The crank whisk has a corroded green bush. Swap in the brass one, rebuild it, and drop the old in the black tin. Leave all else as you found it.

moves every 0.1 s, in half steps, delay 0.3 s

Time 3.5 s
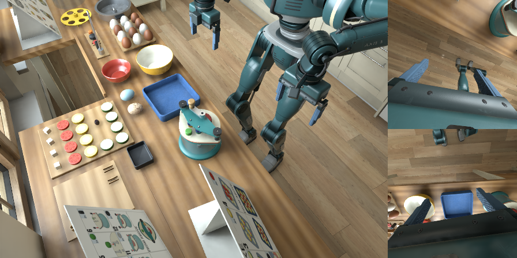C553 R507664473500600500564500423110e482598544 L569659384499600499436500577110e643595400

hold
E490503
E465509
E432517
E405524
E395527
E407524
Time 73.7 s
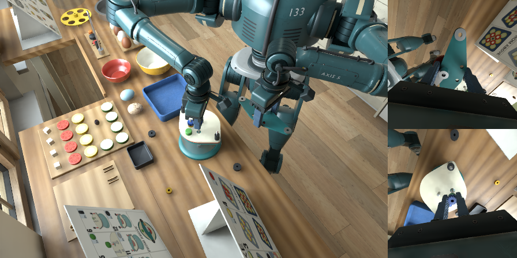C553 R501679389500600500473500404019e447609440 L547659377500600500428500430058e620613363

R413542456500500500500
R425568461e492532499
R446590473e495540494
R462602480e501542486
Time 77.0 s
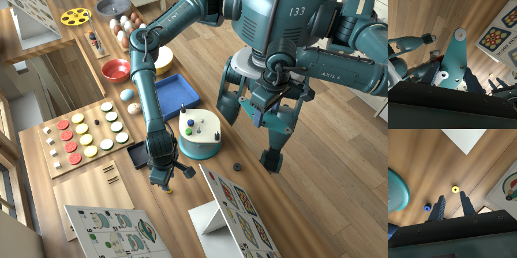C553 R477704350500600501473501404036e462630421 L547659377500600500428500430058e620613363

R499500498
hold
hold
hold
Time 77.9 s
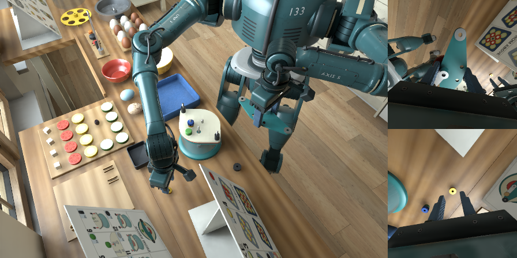C553 R477706348500600500473500404036e464631420 L547658377500600500428500430058e620613363

R500510500
hold
R500500500500500500481
hold
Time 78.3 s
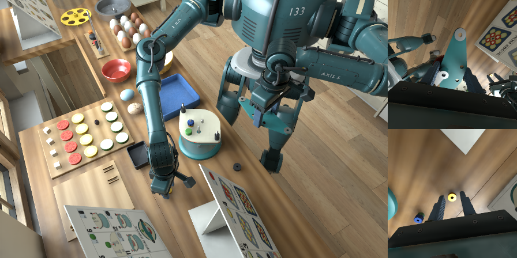C553 R477714348500600500473500404036e466636419 L547659377500600500428500430058e620613363

hold
hold
hold
hold
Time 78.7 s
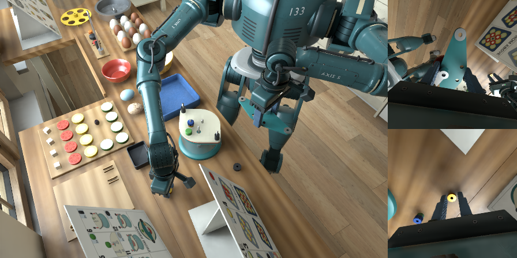C553 R477715348500600500473500404022e466636419 L547659377500600500428500430058e620613363

R501476502500500500497
R501450504
R502430514e473450515
R505424527502500499500
R506416545
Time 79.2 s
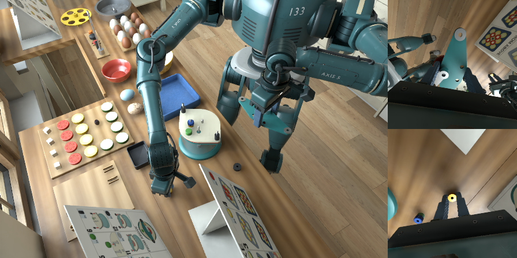C553 R477714348500600500473500404020e466635419 L547659377500600500428500430058e620613363

R508412556
R508410562
R509410563
R516416565
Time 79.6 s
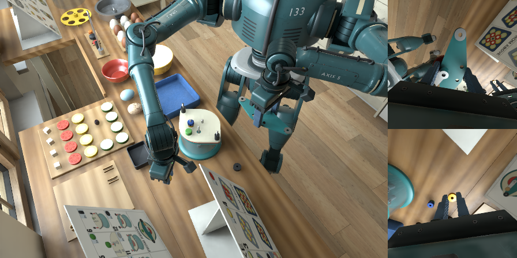C553 R478700352500600500473500404019e459625424 L547659377500600500428500430058e620613363

R525426570
R546452576
R563480578e485476531
R574508569e495486512
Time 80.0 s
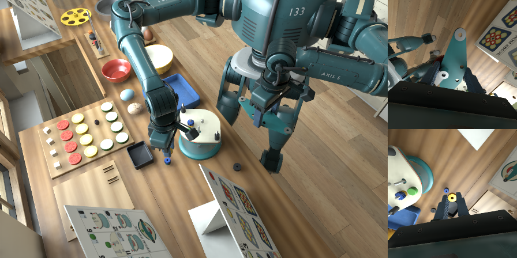C553 R479681365500600500473499404019e450614435 L547659377500600500428500430058e620613363

R574526560e502496499
R561530545
R543522532
R523510518
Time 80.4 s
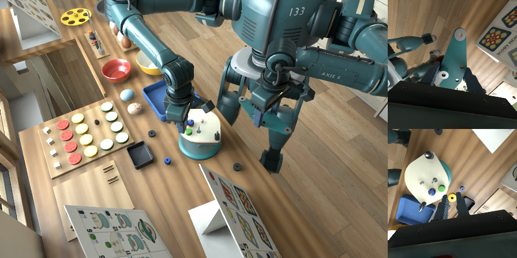C553 R491674382500600500473499404019e446609442 L547658377500600500428500430058e620613363

hold
hold
R500500500
hold
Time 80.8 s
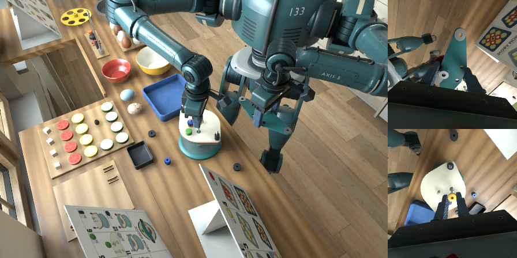C553 R501678389500600500473500404019e447609440 L547659377500600500428500430058e620613363

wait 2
R500502500
R499506498
R499510498
R499512498
R500512500
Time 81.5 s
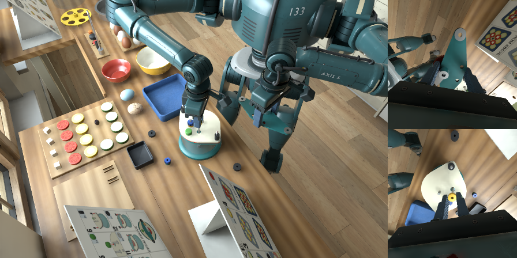C553 R501678389500600500473500404019e447609440 L547659377500600500428500430058e620613363

R500510500
R500510500
R500512500
R500512500
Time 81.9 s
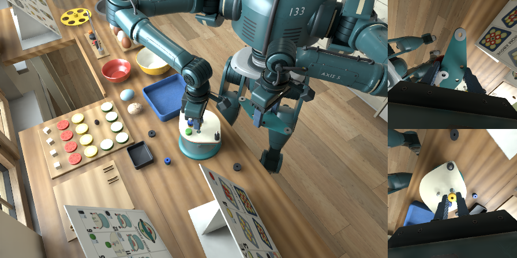C553 R501680389500600500473500404019e447611440 L547659377500600500428500430058e620613363

R500512500
R500512500
R498512501
R500510500
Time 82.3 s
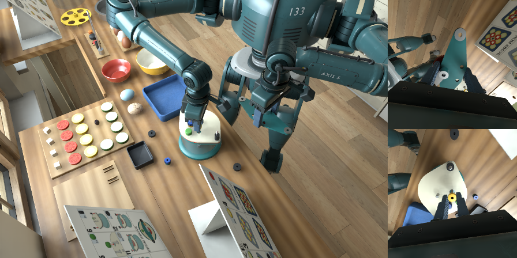C553 R501683389500600500473500404019e447612439 L547659377500600500428500430058e620613363

R500510500
R500510500497500500500
R500512500
R501512502500500500500
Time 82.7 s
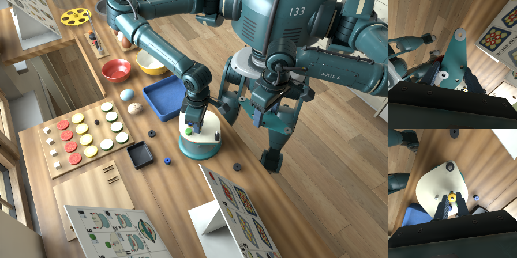C553 R501685389500600500473500404019e447613439 L547659377500600500428500430058e620613363

R500512500
R500510500
R500510500
R500508500
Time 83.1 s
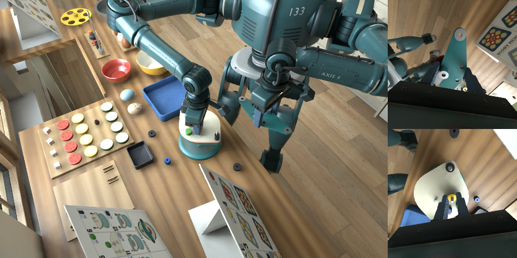C553 R501688389500600500473500404019e447614439 L547659377500600500428500430058e620613363

hold
hold
R500500500
hold
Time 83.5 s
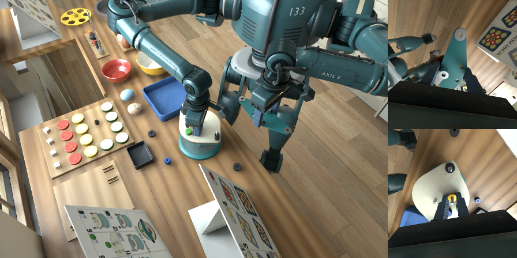C553 R501690389500600500473500404019e447615438 L547659377500600500428500430058e620613363

hold
hold
R500500500500500500510
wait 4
R500484500
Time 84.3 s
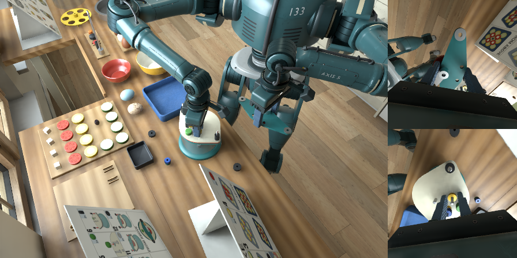C553 R501690389500600500473500404030e447615438 L547659377500600500428500430058e620613363

R500464500
R498446494
R495440488500500500505
R480454464
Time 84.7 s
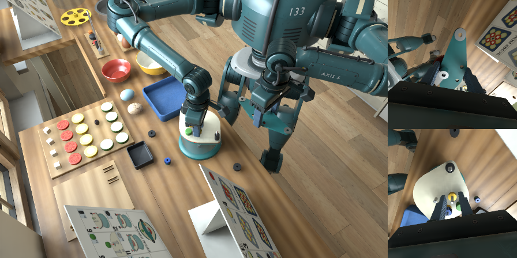C553 R501689389500600500473500404029e447615438 L547659377500600500428500430058e620613363

R464476439
R449508430
R441536440
R439562465e498530494
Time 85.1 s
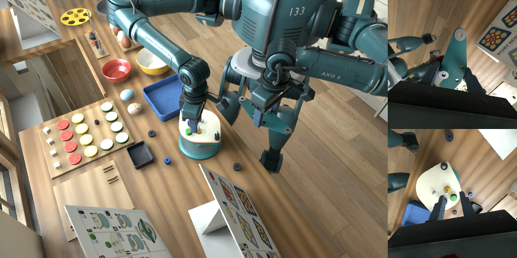C553 R498677384500600500473500404034e447610439 L547658377500600500428500430058e620613363

R438576489e490530506
R442582502
R444580505
R454566505
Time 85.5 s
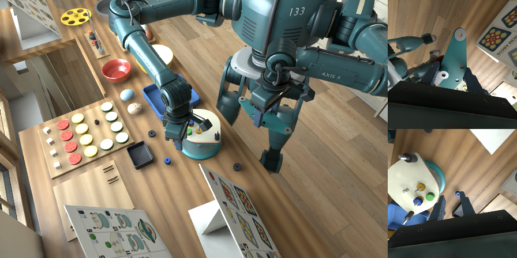C553 R486686373500600500473500404034e448615436 L547658377500600500428500430058e620613363

R467546504
R483526501
hold
hold
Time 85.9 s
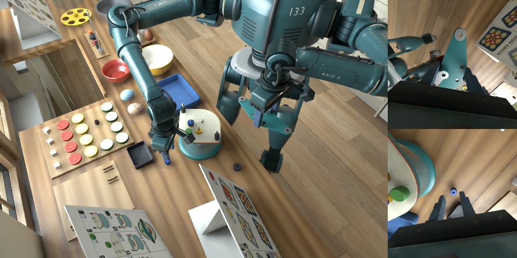C553 R476701374500600500473500404034e445622439 L547659377500600500428500430058e620613363

hold
R500500500
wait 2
R498520501
R497542503
R498550501503500500500
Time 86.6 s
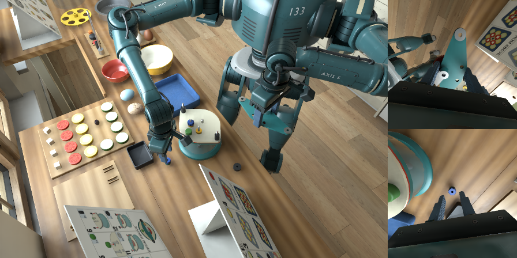C553 R475703374500600500473500404034e445624440 L547659377500600500428500430058e620613363

R500542500
R501524502
hold
R500500500
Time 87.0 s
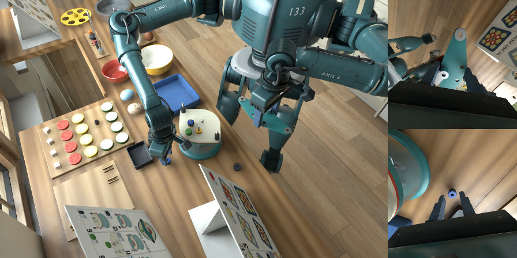C553 R474710375500600500473500404034e446627439 L547659377500600500428500430058e620613363

R499500498500500500481
hold
hold
hold
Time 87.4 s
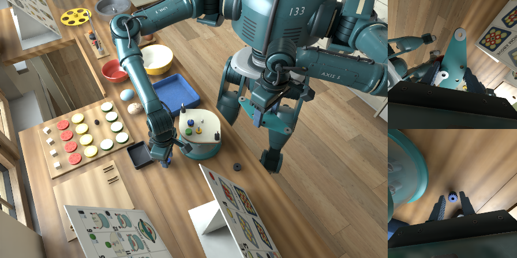C553 R474713375500600501473501404034e446629438 L547658377500600500428500430058e620613363

hold
hold
R501478502497500500500
R503452500
R507432505
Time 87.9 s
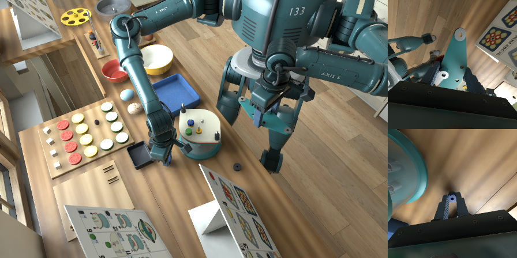C553 R474713375500600501473501404019e446629438 L547659377500600500428500430058e620613363

R514422507
R519412510
R524404513e498450513
R529402515e499448514
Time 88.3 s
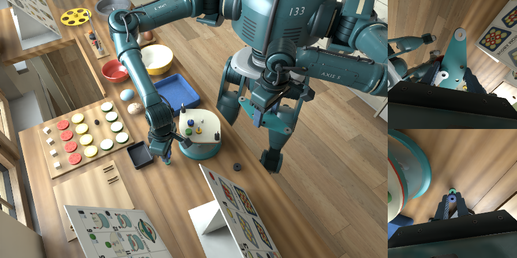C553 R474707375500600499473499404019e445625440 L547659377500600500428500430058e620613363

R533406517e500454513
R548426525e502464509
R567456535e507472499
R576490540
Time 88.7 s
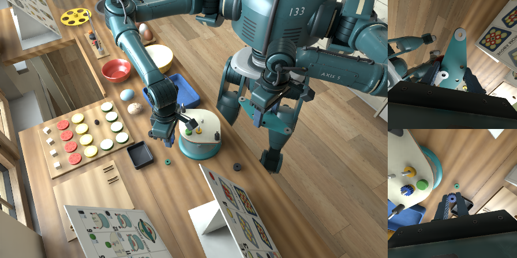C553 R479685378500600499473499404019e444615443 L547659377500600500428500430058e620613363

R576516540
R561526532
R542524522
R522514510
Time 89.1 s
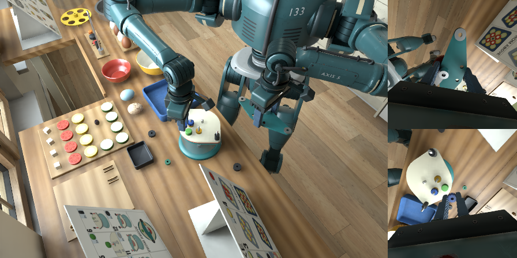C553 R492675384499600499473499404019e445609443 L547659377500600500428500430058e620613363

hold
hold
hold
hold
